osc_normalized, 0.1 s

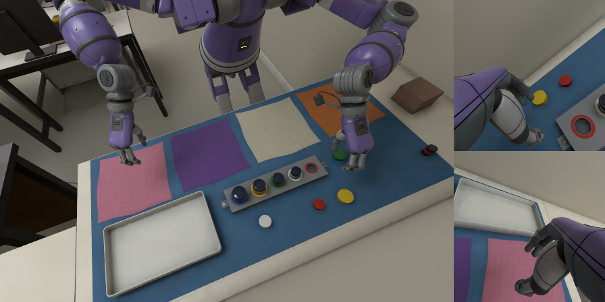R 328 -485 138, 0 1 -100, 84 -54 0, 50, tips 15 14 125, 24 79 126, 6 79 126, -10 40 66. L 582 71 106, 0 0 -100, -99 11 0, 51, tips 16 -14 124, 24 -80 125, 7 -80 126, -10 -40 66. Base. Camera 773 -317 674, -52 13 -84, 37 93 -9

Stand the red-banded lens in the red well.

[0.000, 0.000, 0.000, 0.000, 0.000, 0.000, -0.05, 0.000, 0.000, 0.000, 0.000, 0.000, 0.000, 0.000, 0.000, 0.000, 0.000, 0.000, 0.000, 0.027, 0.128, 0.000, -0.001, -0.003, 0.034, -0.07, 0.000, 0.000, 0.000, 0.000, 0.000, 0.000, 0.000, 0.000, 0.000, 0.000, 0.000, 0.000, 0.000, 0.000, 0.000]
